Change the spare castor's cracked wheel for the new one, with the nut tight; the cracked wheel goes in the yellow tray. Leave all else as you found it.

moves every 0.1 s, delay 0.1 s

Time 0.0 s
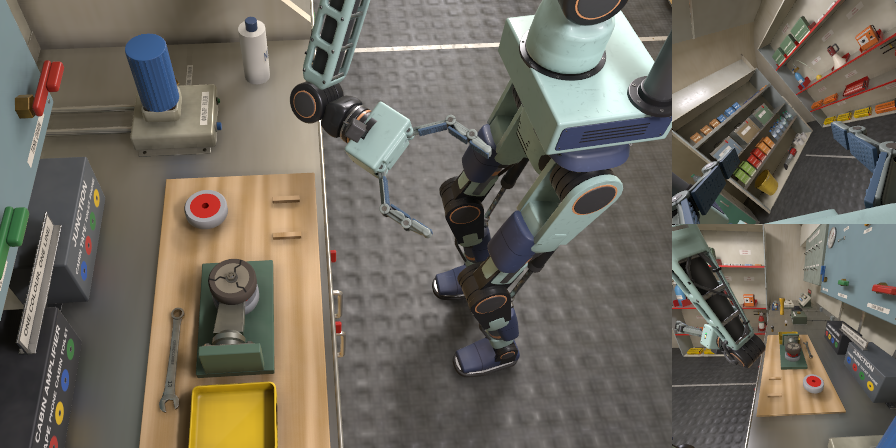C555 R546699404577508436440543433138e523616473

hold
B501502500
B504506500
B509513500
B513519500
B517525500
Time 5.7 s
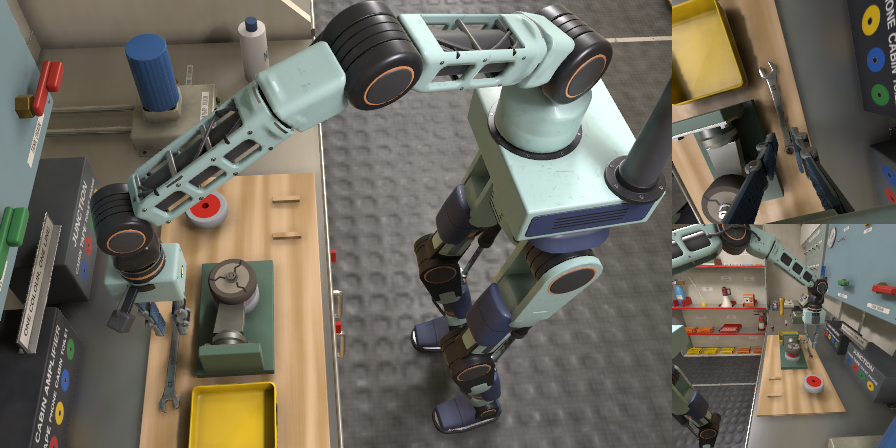C555 R435735368500600500400500496023e510626396

R499518500
R500511500
R501507500
hold
hold
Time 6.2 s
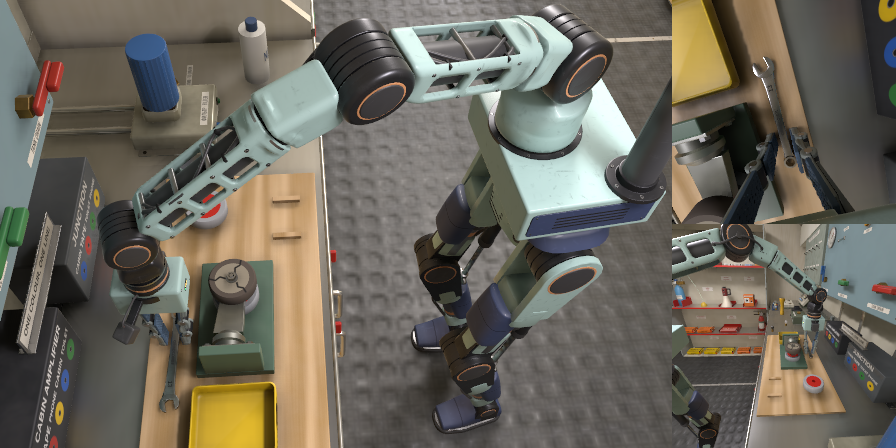C555 R435742368500600500400500497023e507632395

R500503500500500500477
hold
hold
hold
hold
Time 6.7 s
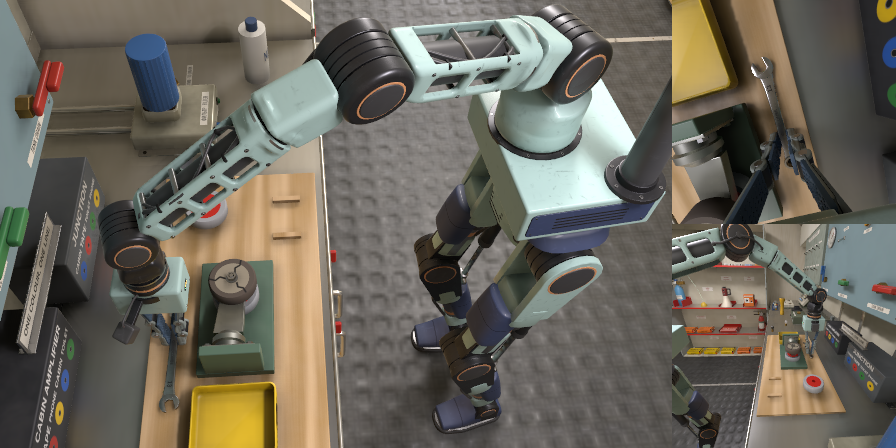C555 R434742368499600500400499497012e508631395

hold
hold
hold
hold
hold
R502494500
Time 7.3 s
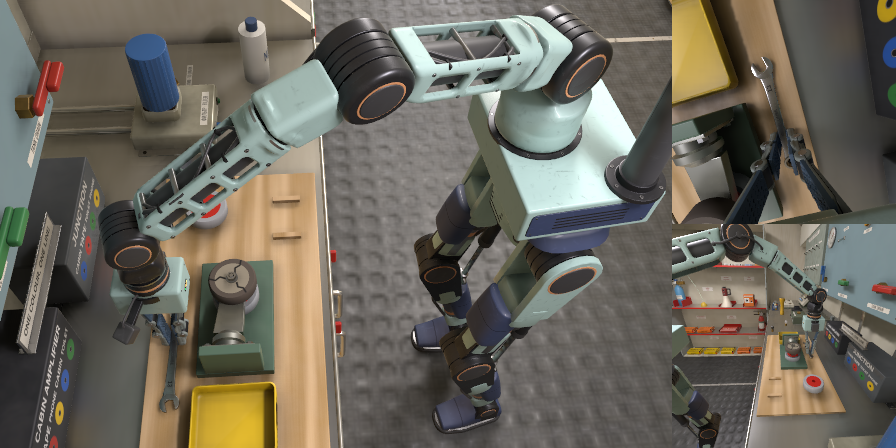C555 R435742368499600500400499497012e508631395

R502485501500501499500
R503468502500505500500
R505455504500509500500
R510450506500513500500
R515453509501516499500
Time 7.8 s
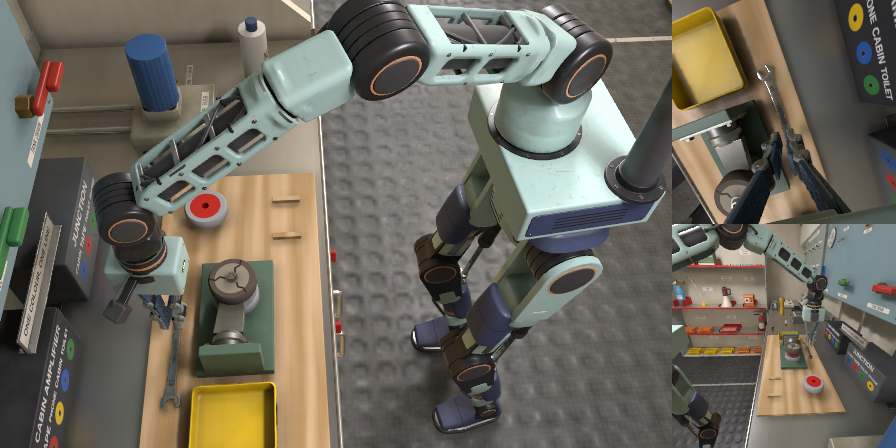C555 R437727369499600500400499507004e511623396

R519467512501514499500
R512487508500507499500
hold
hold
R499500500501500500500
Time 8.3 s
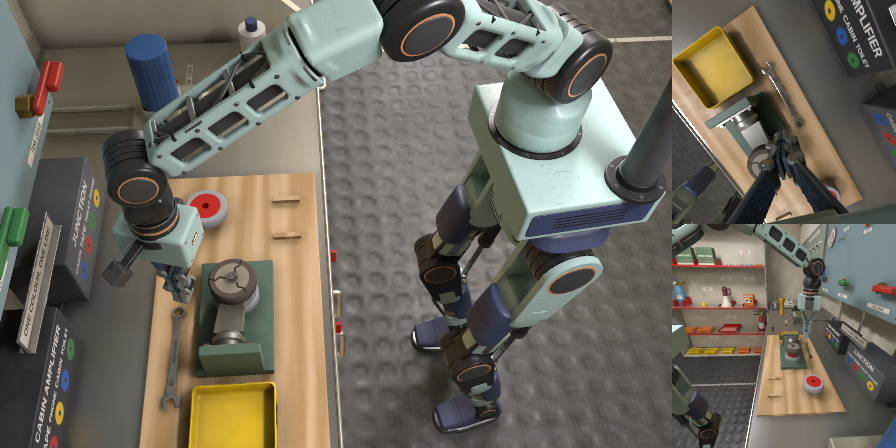C555 R442716373500600499403500523000e519611398

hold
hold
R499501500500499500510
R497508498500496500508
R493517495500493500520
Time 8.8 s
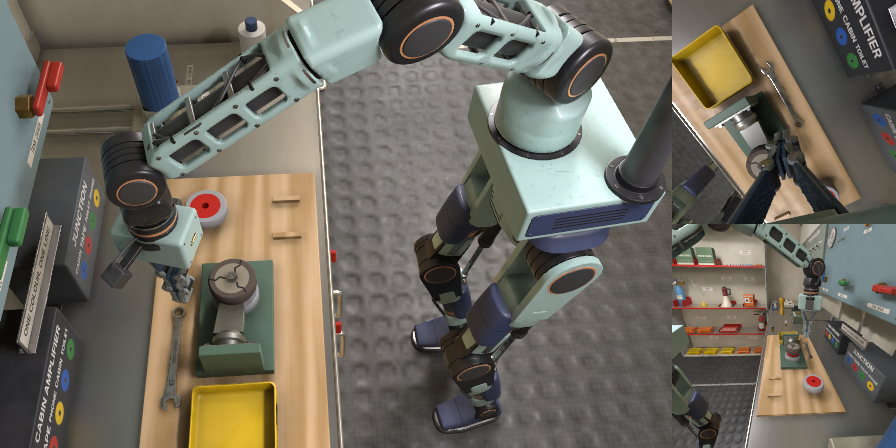C555 R442716373500600500402500521000e519611398

R487530492500488500500
R484539491499484500516
R488542493499486500500
R492537496500492500500
R497529497500496501500
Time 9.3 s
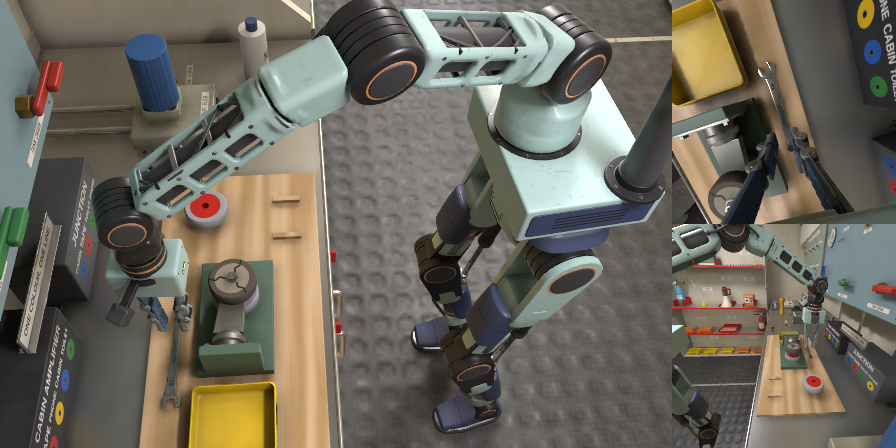C555 R436735369501600500400501499023e510625396

R499521499
R500513501
R500507501
hold
hold
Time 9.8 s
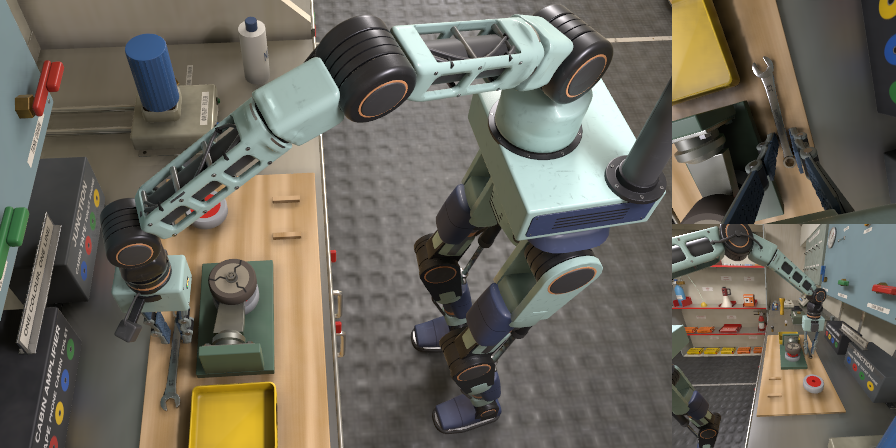C555 R435742369499600500400499497022e508631395

R501503500500500499490
R501503500500500499490
R501503500500500499480
R502503500
hold
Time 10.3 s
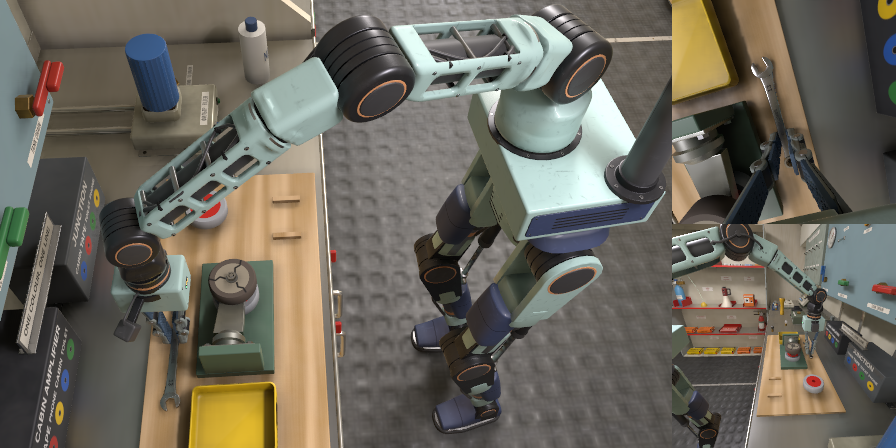C555 R435742369499600500400499497013e508631395

hold
hold
hold
hold
hold
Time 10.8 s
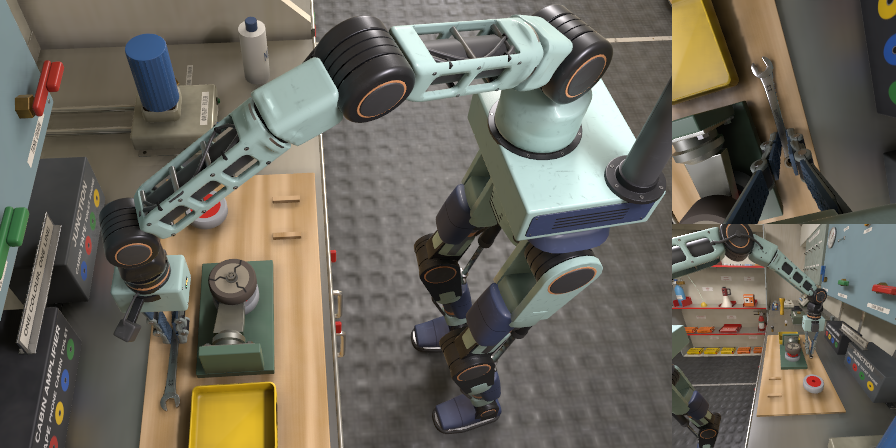C555 R435742369499600500400499497012e508631395

R502501500
R502497500
R502488500500501500500
R501477500500502500500
R503465502500505500500
R506457505500509500500
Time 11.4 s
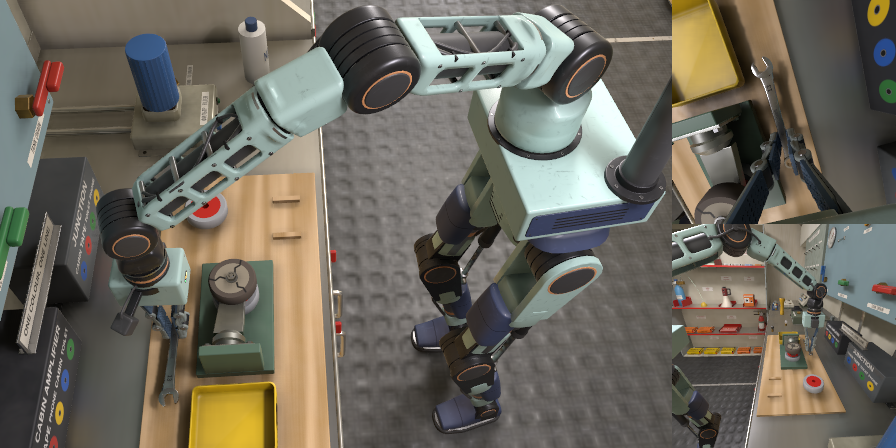C555 R436736369500600500400500499012e509628395

R511453507500513500500
R517456510501516499500
R525468516501517499500
R532480521500517500500
R539490526500517500500
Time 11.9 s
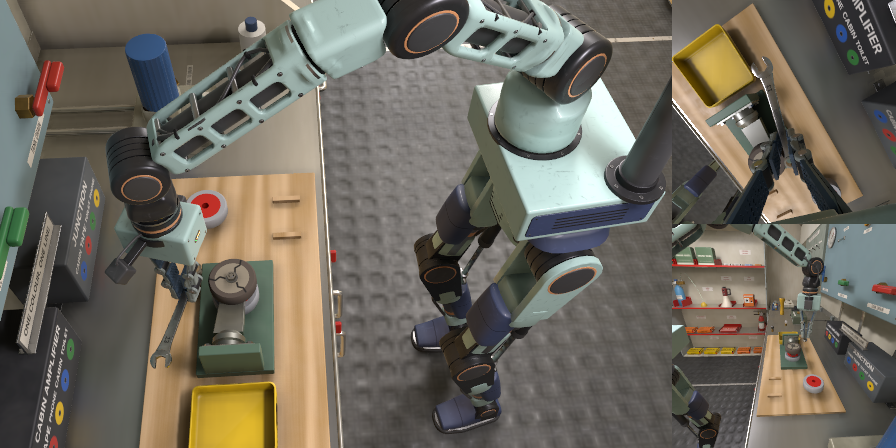C555 R445715375499600500404500526012e520610398

R543496528501517499500
R545499528501517499500
R545500528501517499500
R543501528501516499500
R539503526500515499500
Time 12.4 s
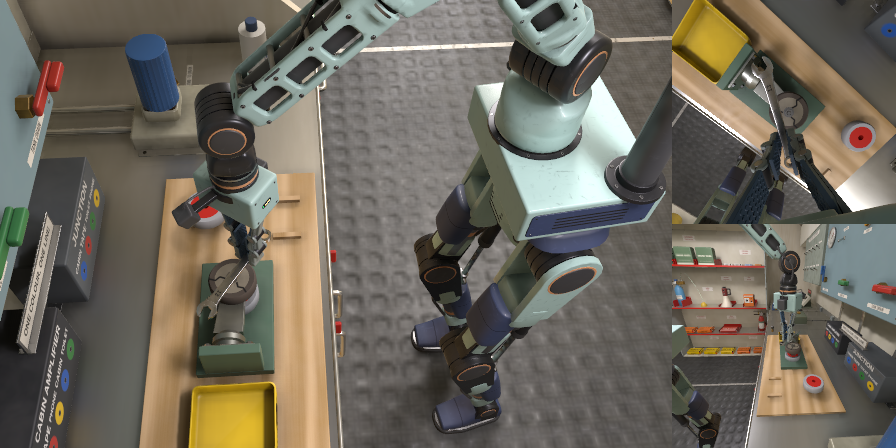C555 R469713390499600500417499556012e536592404

R528503518500511499500
R518503512501507499500
R508502505501503499500
hold
hold
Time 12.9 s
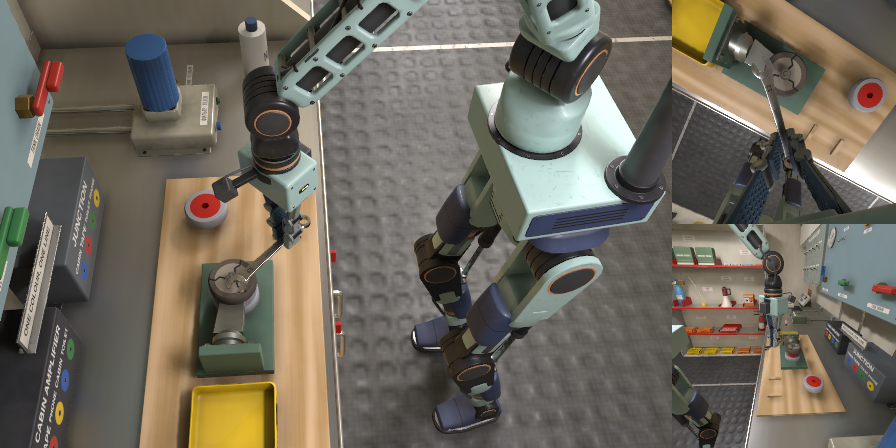C555 R480715397500600500426500567012e544586408

R500502506
R500504513
R500506522
R500508527
R500510523
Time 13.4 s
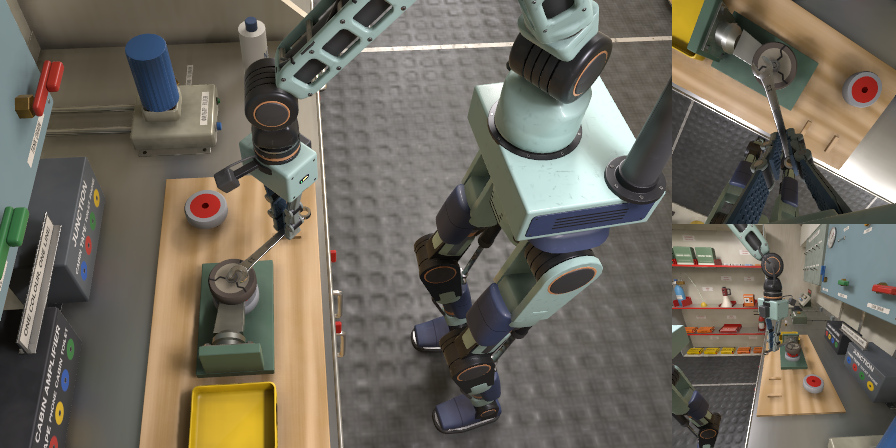C555 R480717404500600500426500567012e543586410

R499510516
R498508506
R498505499
R498502496
R498500495
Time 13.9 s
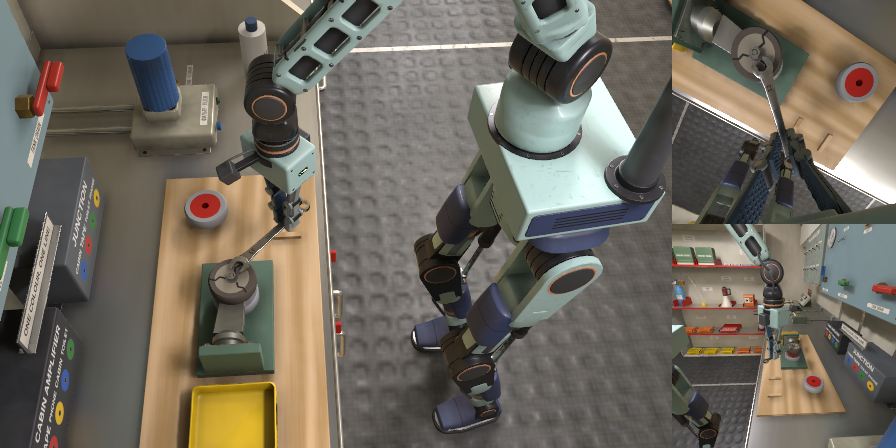C555 R479721410500600500426500567012e539588411

R498500497
R498500498
R498500498
R498500496
R498500495
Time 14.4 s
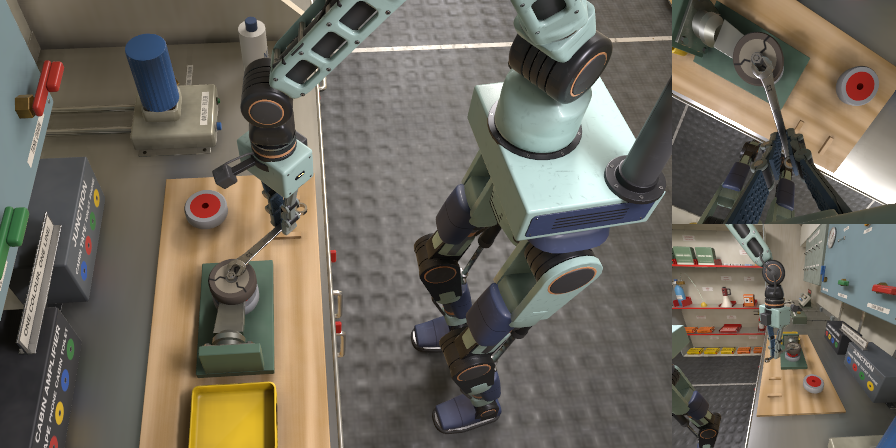C555 R478721408500600500426500567012e539588410

R498500494
R498500494500501500500
R499500496
hold
R500500500
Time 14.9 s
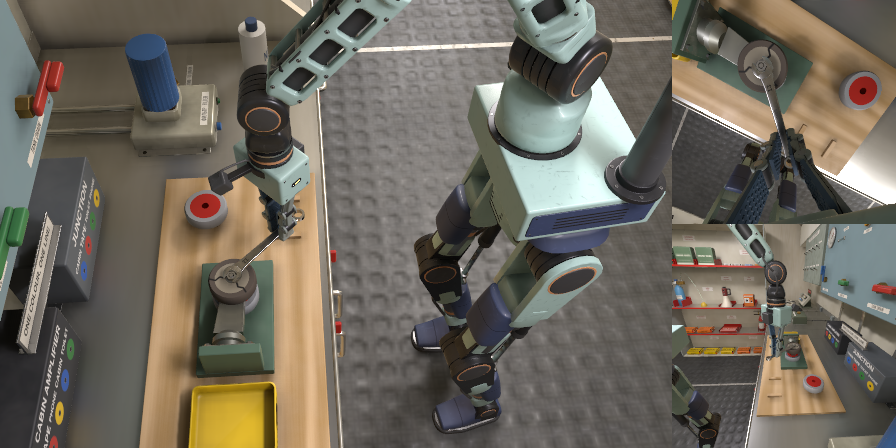C555 R477721405500600500427500568012e538589408

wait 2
R499500501500498500500
R497500502500496500500
R495500504499494500500
R494500505500491500500
R491500507500487501500
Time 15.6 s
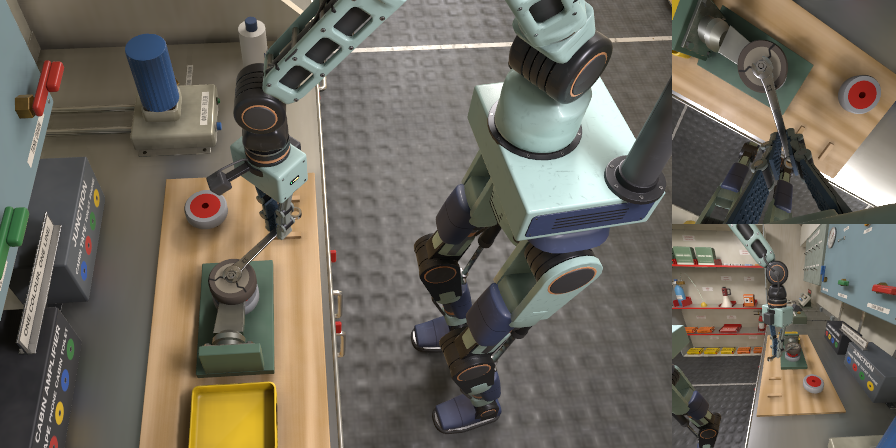C555 R476722406500600500423500564012e537589409

R487500508500484501500
R485500508500482500500
R483500508500481500500
R483500506500481501500
R483500505500481501500
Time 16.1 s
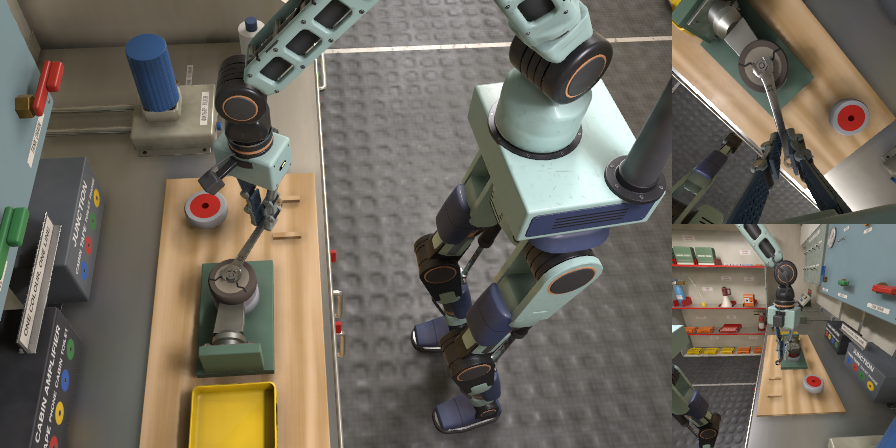C555 R469722410501600500408501540012e532591413

R483500504500482501500
R483500502500482501500
R483500501500482501500
R483500500500482501500
R483500499499482501500
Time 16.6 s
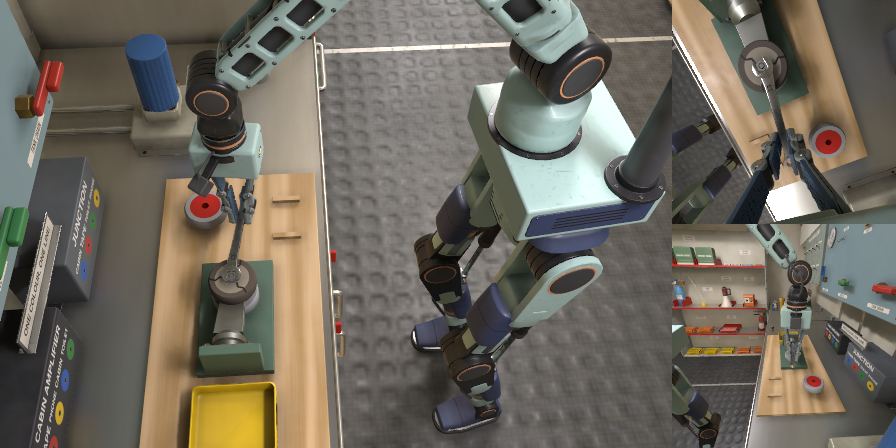C555 R459721412500600500400500506012e526595416

R483500498499482501500
R483500496500482501500
R484500495500482501500
R484500494500482501500
R485500493499483500500
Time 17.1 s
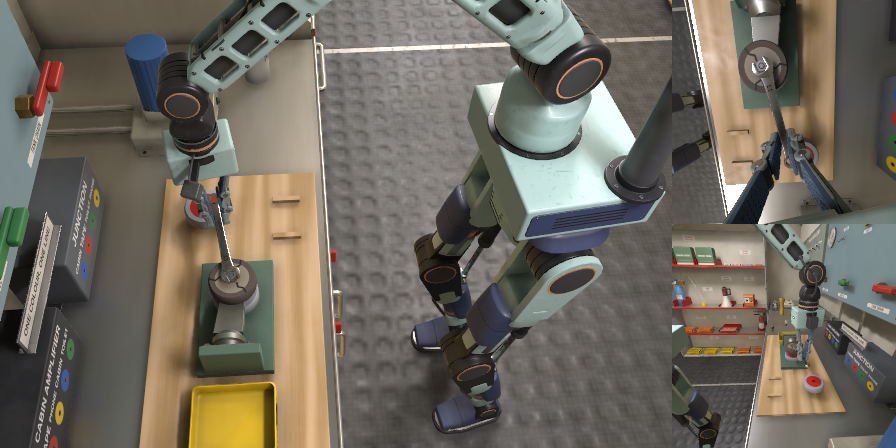C555 R450721411500600500404500472012e520599418

R488500494499486500500
R492500495500490501500
R496500498500495501500
hold
hold
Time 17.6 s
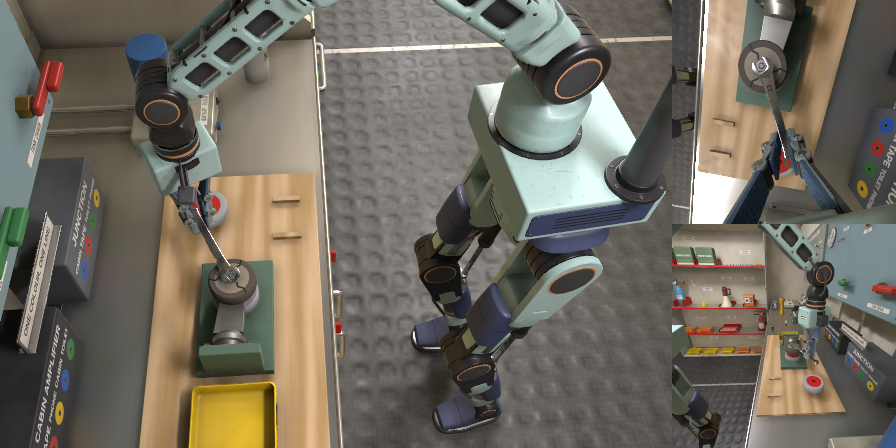C555 R444721409500600500413500451012e516603418

hold
R499499502
R496498504
R493492506
R492486503500502500500
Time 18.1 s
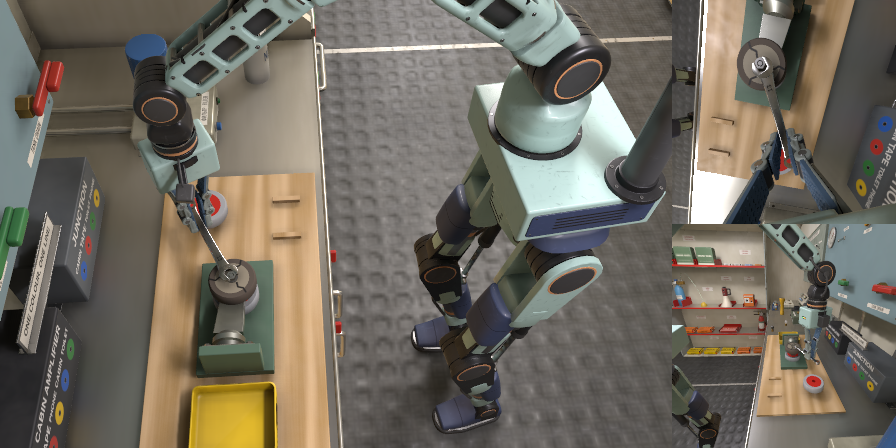C555 R443721410500600500413500451012e516603419

R493482490500505500500
R494482475500509500500
R493489459500513500500
R492496449500515500500
R492500445500515500500
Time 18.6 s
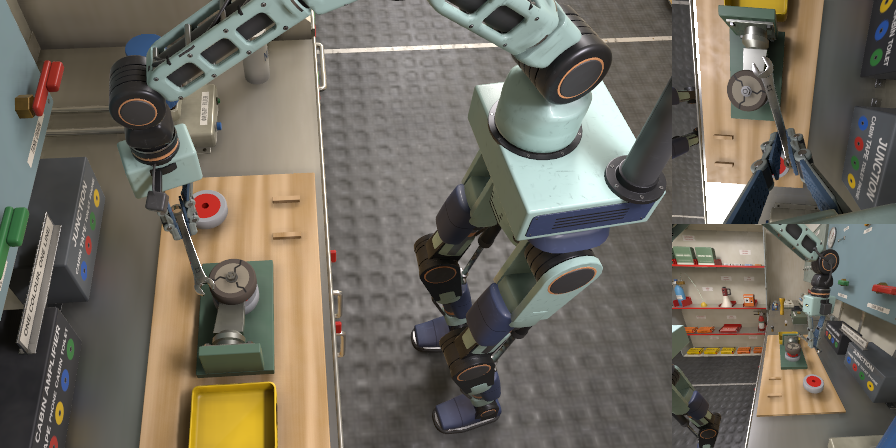C555 R439713397500600500406500465012e516604415

R493501445500515500500
R493506450500515501500
R494513456500515501500
R496528472499511500500
R498541486499507500500
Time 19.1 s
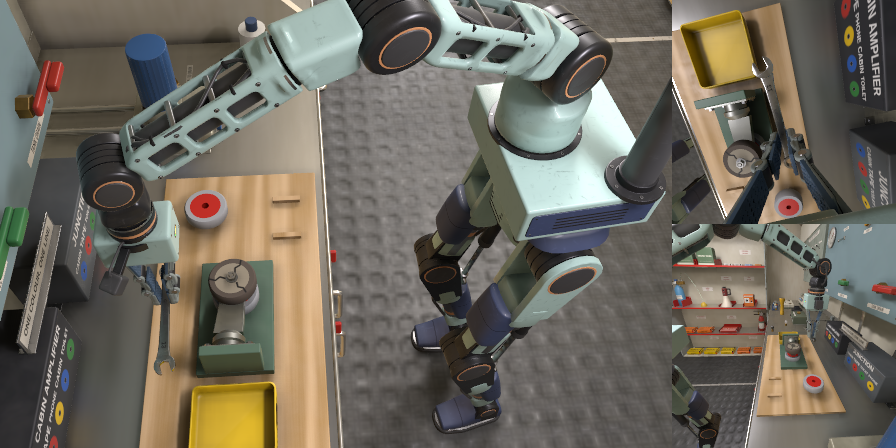C555 R436717371500600501400500493012e514616399

R499548496499504501500
R500546499
R501537501
R500523501
R500512501
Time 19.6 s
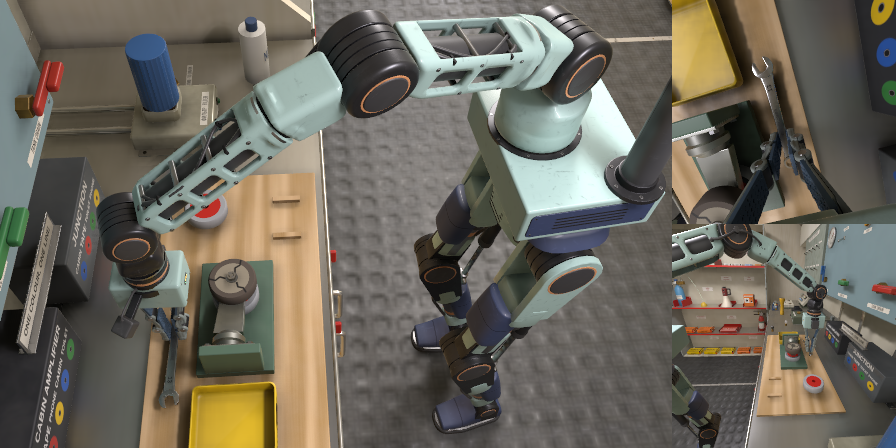C555 R435740369500600500400500498012e509629395

R500506500
hold
hold
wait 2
R500501500500500499511
hold
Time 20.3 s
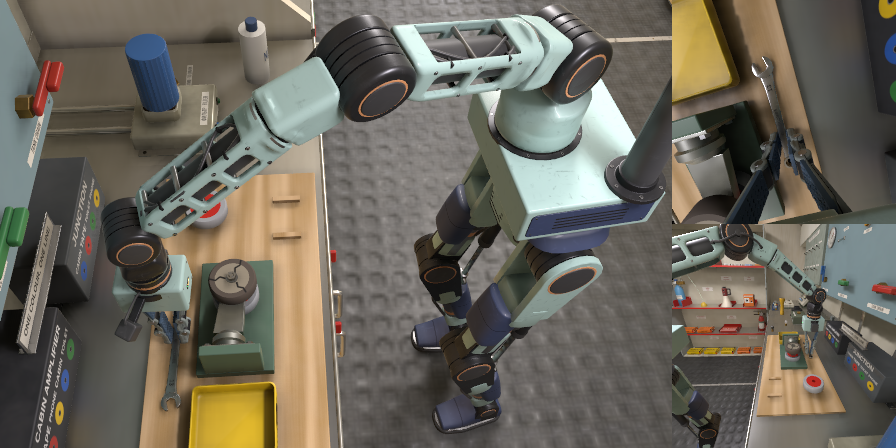C555 R435742369499600500400499497012e508630395

hold
hold
R500497500
R500491500500501500500
R501479501500508501500
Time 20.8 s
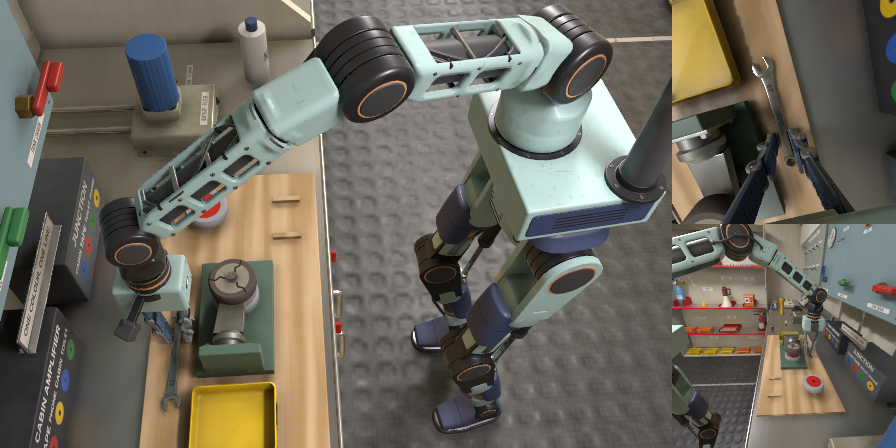C555 R436742369500600500400500498023e508631395

R504467504501518501500
R510459507501529500500
R516459511500539499500e521466502
R522463515500545500503e524464502
R527470518501547500500
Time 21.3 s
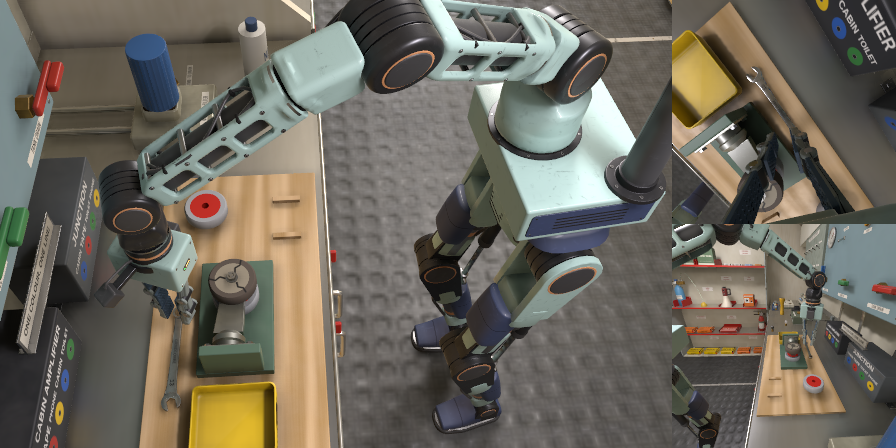C555 R440725372500600500408500539023e516617395

R530480520501546499500
R532490522501544499500
R529497520501537499500e525483493
R521500514501525499500e519493488
R511500508501514500500e512499489
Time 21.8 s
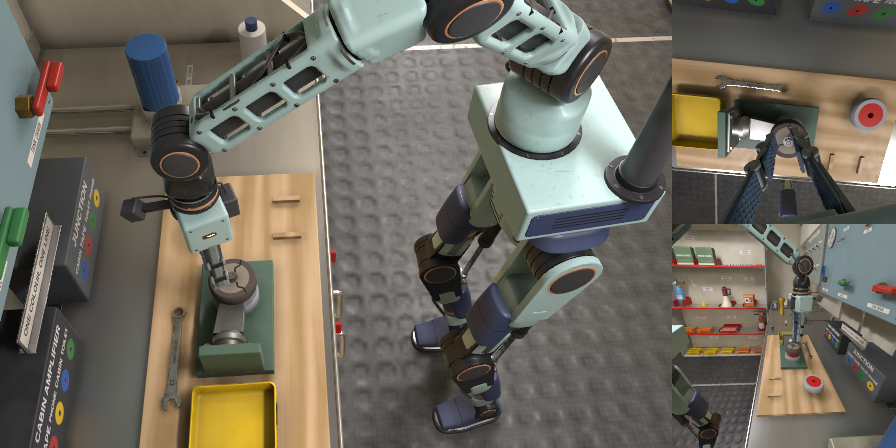C555 R455715383500600499465500594026e531602394

hold
R501500501500501499500
hold
hold
R500504500
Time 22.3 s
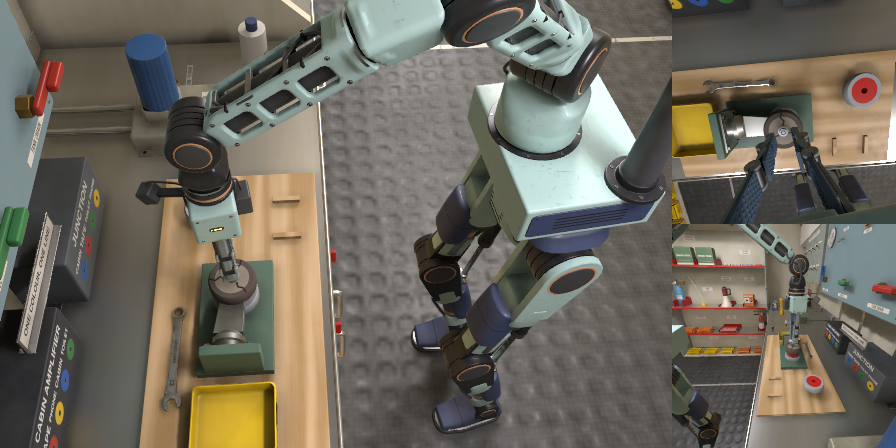C555 R458715385500600500478500598026e534601392

R500509500e500506492
R500513500e500509488
R501514499500501500500
R501511500
R500506500
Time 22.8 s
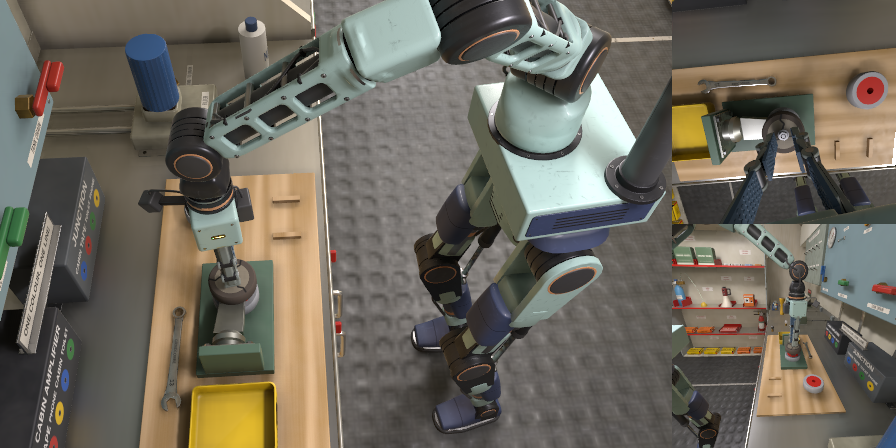C555 R459720385500600500478500598026e533604389

R500502500
hold
R500500500
hold
R500500500500500500474
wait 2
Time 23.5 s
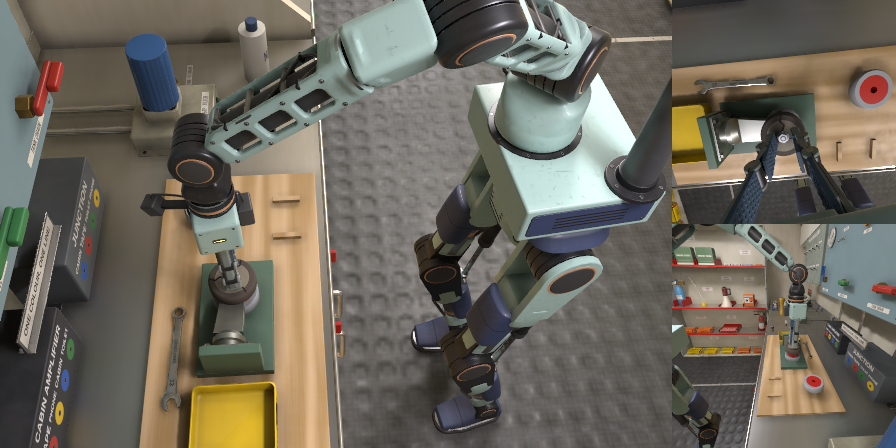C555 R459722385500600500478500598026e532605388

hold
hold
hold
hold
hold
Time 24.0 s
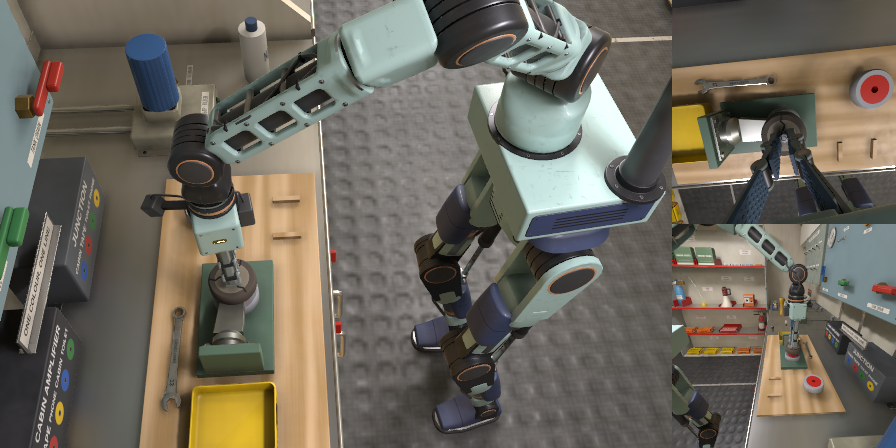C555 R459722384500600500478501598012e532605388

R499500501501496501500
R500500501500476500500
R500500501500455500500
R500500501500446500500
R500500501499444500500
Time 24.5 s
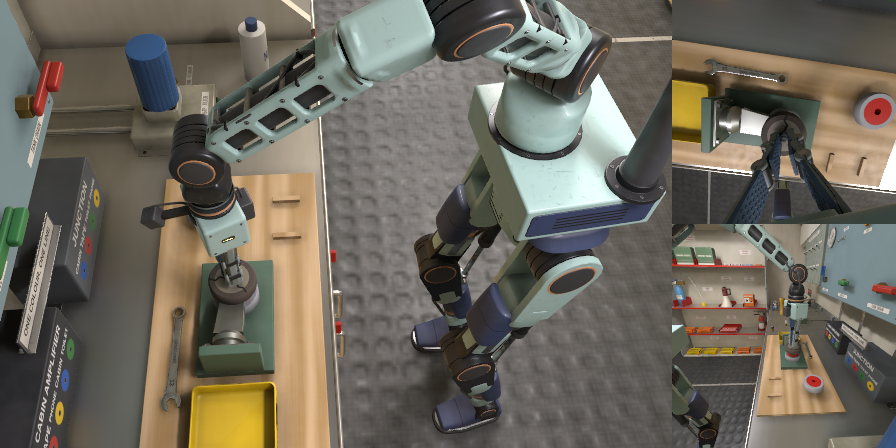C555 R459722384500600500447500585012e532604391

R500500501499443500500
R500500501499443499500
R500500500499443499500
R500500500499444499500
R500500500499444499500
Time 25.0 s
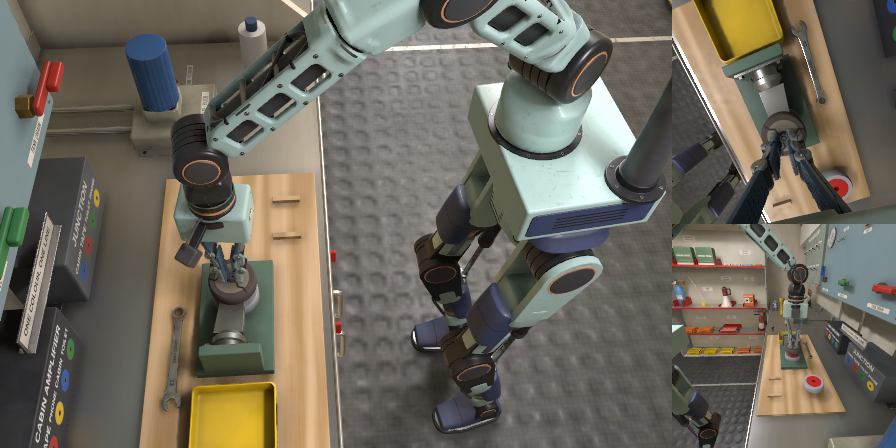C555 R458722385500600500400500495012e528600400

R501500500499444499500
R501500500499444499500
R501500500499444499500
R501500500499444499500
R501500500499443499500
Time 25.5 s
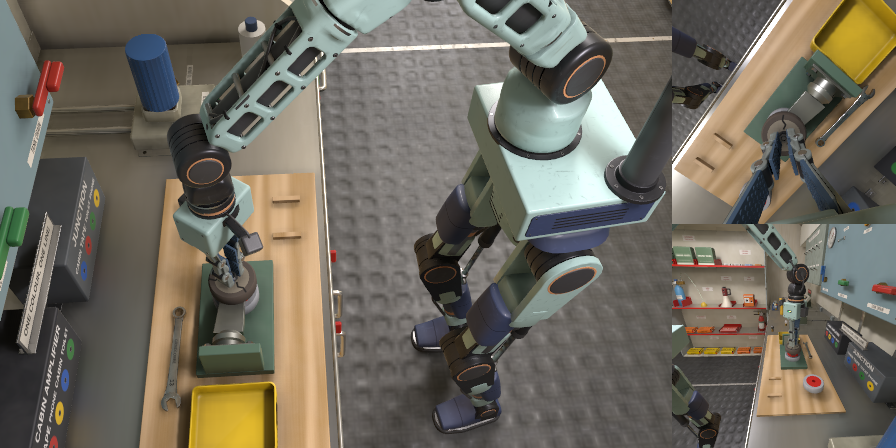C555 R458722385500600500455500411012e524599409

R501500500499443499500
R501500500499444499500
R501500500499444499500
R501500501499444500500
R501500501499444500500
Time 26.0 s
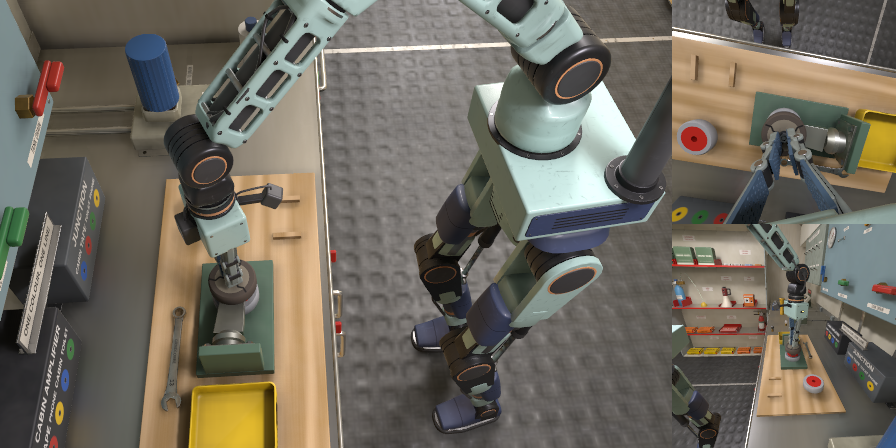C555 R458722385500600500556500417012e520599417

R501500501499444499500
R501500500500444499500
R501500500500444499500
R501500501499444499500
R501500501499444499500
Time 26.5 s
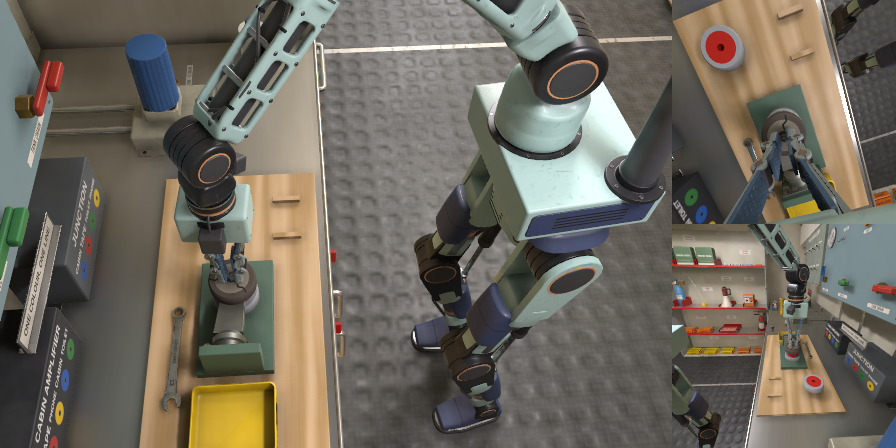C555 R458722385500600500600500508012e516601426

R501500500499444499500
R501499500499444500500
R500499500499445500500
R500499500499443499500
R500499500499444500500
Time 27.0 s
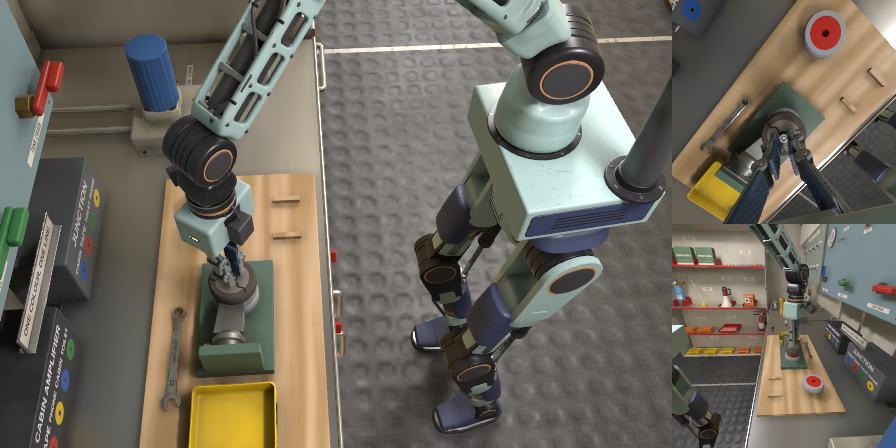C555 R459722385500600500542500591012e512604435

R500499500499448500500
R500499500499467500500
R500499499499488500500
hold
hold
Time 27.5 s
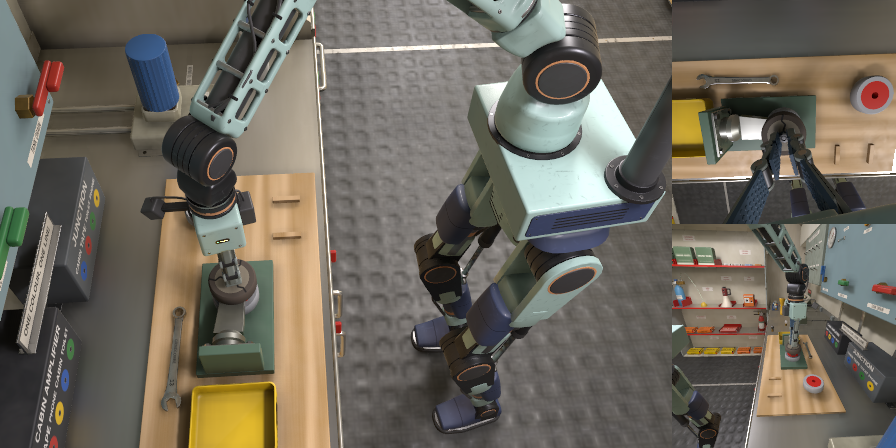C555 R459722385500600501472499596012e509607441

R500499499499500500515
hold
hold
hold
R500501501500505500500
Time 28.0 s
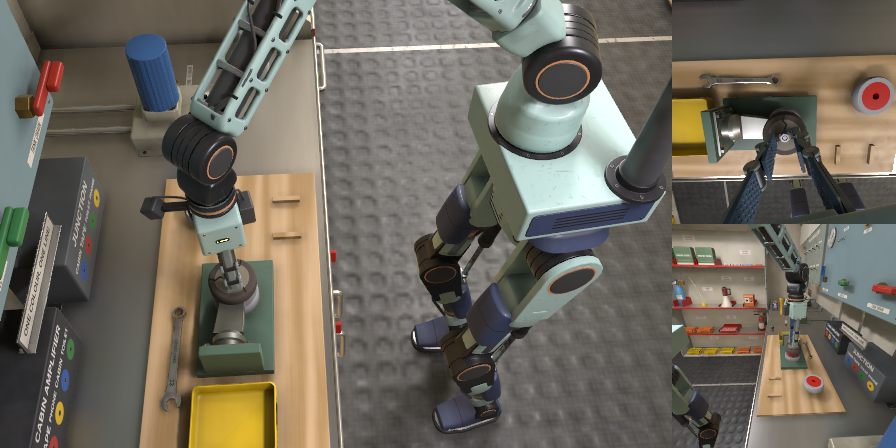C555 R459721385500600500472500596027e509607441

R500501501501525499500
R500500500501547499500
R500500499501558500500
R501500500501560501500
R501500500501559500500
